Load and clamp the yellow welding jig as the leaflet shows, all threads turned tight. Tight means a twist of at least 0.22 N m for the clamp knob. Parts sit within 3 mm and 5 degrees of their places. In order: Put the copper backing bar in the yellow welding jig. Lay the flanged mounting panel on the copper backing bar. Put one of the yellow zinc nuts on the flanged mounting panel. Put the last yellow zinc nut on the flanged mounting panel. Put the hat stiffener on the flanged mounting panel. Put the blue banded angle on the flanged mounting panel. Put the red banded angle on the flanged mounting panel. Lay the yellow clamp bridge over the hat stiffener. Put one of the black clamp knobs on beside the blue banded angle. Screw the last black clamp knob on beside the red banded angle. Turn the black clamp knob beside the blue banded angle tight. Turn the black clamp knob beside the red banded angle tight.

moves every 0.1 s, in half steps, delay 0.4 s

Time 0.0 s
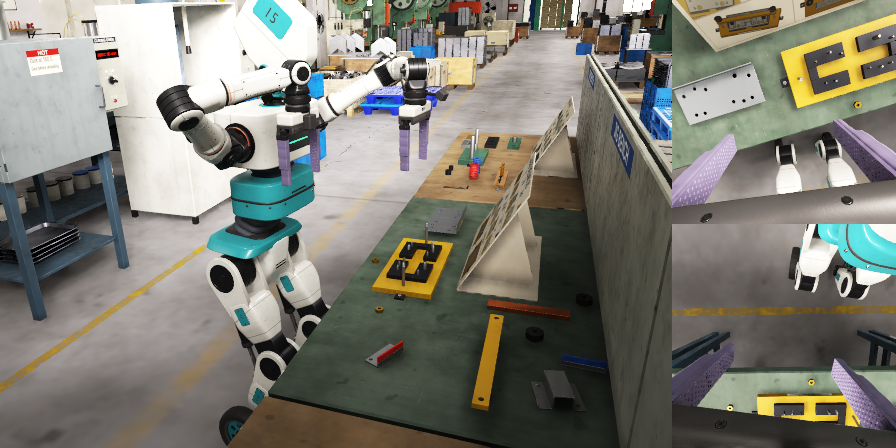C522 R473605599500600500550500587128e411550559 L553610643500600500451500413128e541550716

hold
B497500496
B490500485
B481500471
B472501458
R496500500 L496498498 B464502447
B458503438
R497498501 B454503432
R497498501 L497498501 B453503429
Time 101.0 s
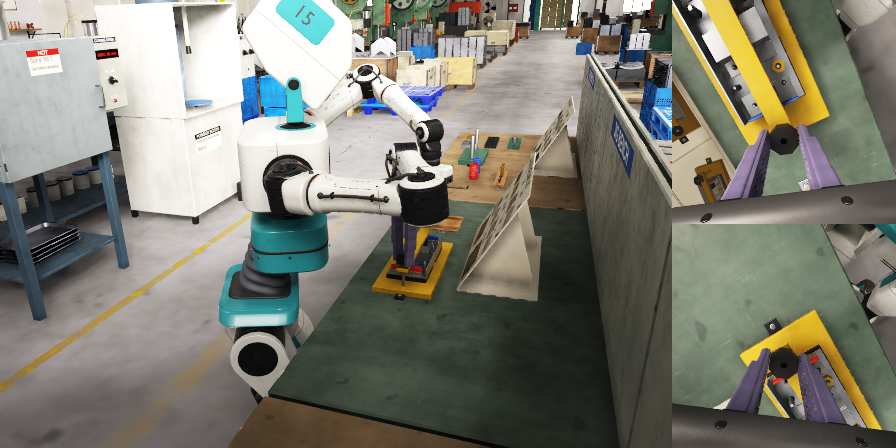C522 R536649559500600500470500595036e536582484 L561649625500600500436500577036e522556684

R501500498500610500500 L500500500500608500500
R501500498500610500500 L500500500500608500500
R501500498500608500500e498488499 L500500500500610500500e501514507
R501500498500608500500 L500500500500610500500
R501500498500610500500 L501500498500610500500
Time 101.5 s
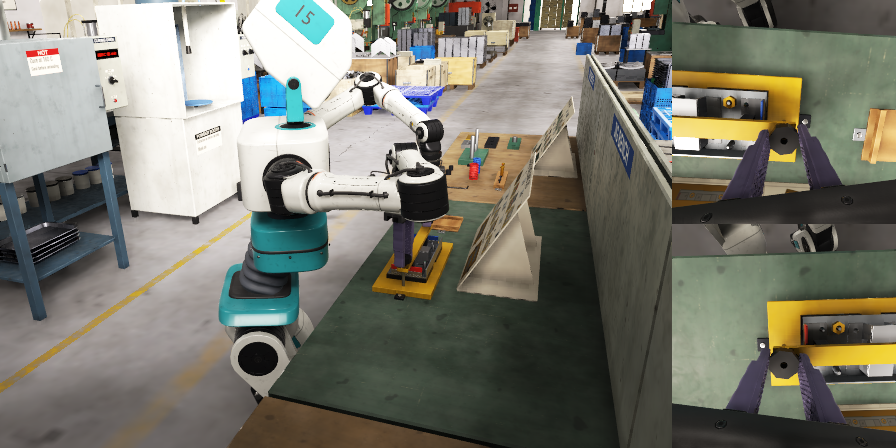C522 R536649559500600500560500580036e535580484 L561649625500600500525500597036e523561686

R499500497500610500500 L501500498498610499500
R499500497500610500500e496488498 L501500498498608499500e500512504
R499500497500610500500 L500500500500608500500
R499500497500608500500 L500500500500610500500
R499500497500608500500e497488501 L500500500500610500500e503512504
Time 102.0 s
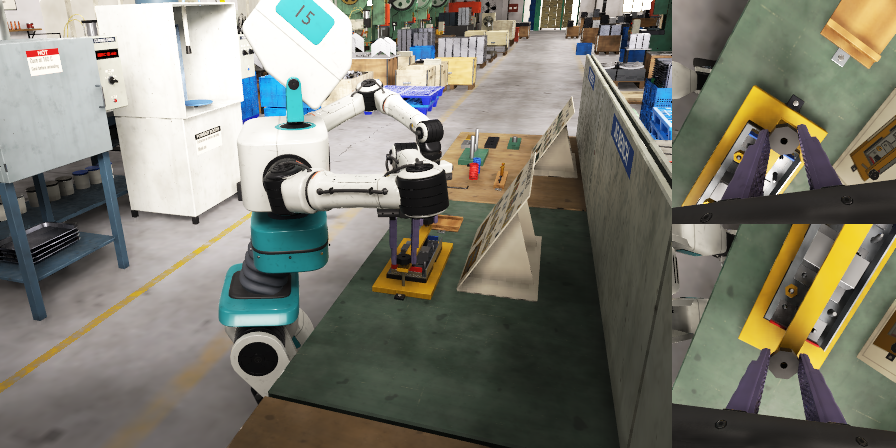C522 R536649559500600500597500477036e535578484 L561649625500600500599500515036e524567689

R499500497500610500500 L500500500500610500500
R498500499500610500500 L500500500500610500500
R498500499500610500500 L500500500500608500500e501510503
R498500499500608500500 L500500500500608500500
R498500499500608500500e497486501 L500500500500610500500
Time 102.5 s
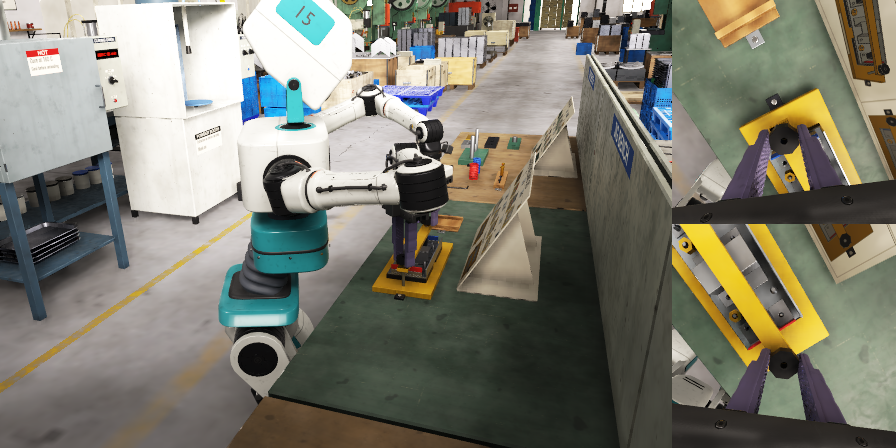C522 R536649559500600500529500404036e535575484 L561649625500600500562500422036e525570690

R498500499500610500500 L500500500500610500500
R498500499500602500510 L500500500500602500510
R498500499500564500500 L500500500500564500500e499500502
R500500500500524500500 L500500500500524500500
L498500499
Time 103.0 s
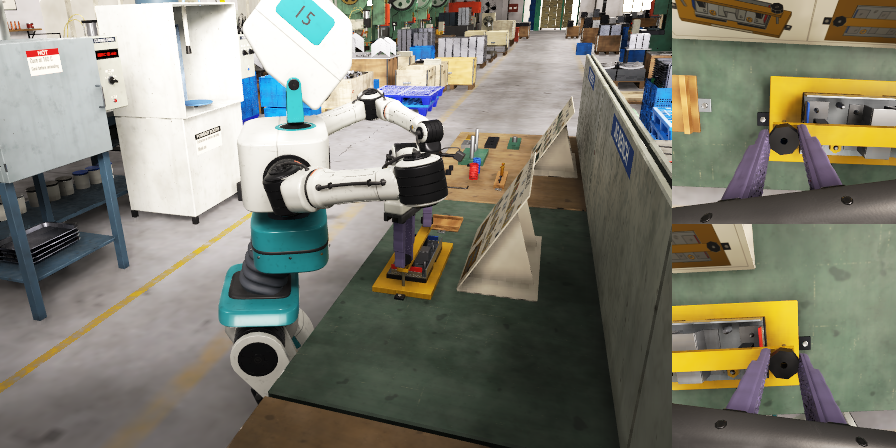C522 R536650559500600500431500428036e534572484 L561649625500600500463500407036e525574690

hold
R500500500500500500500
hold
hold
hold
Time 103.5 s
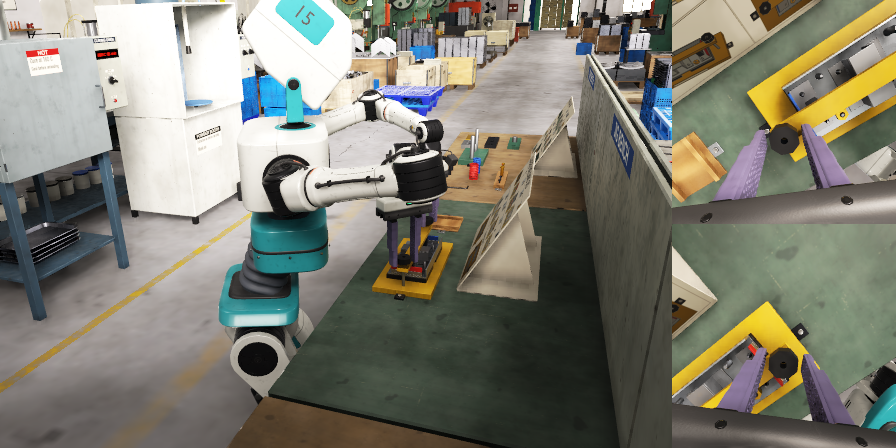C522 R536650559500600500408500461046e534572484 L561650625500600500430500429046e525574690

R500500500500454500500 L500500500500454500500
R500500500500406500500e501506498 L500500500500406500500
R500500500500392500500 L500500500500392500500
R500500500500390500500 L500500500500392500500
R500500500500390500500e501508498 L500500500500390500500e496486498
R502500501500390500500 L500500500500390500500
R499500502500390500500 L500500500500390500500
